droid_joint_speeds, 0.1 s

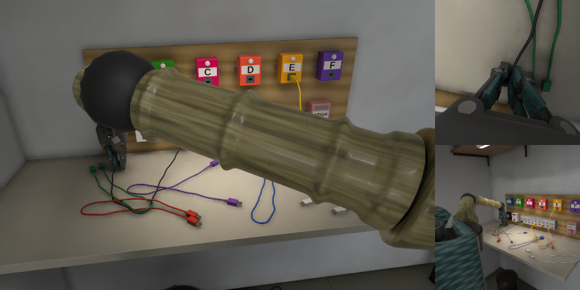R joints 104 16 -62 59 59 -62 13, 771 -841 31, 4 -16 -99, 98 19 1, 13. Torso joints 611. Base. Camera 386 39 527, 6 -89 -44, -100 -6 -3

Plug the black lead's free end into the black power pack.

[0.02, -0.02, 0.00, 0.05, 0.00, 0.01, -0.01, 1.00, 0.000, 0.000, 0.000, 0.00]
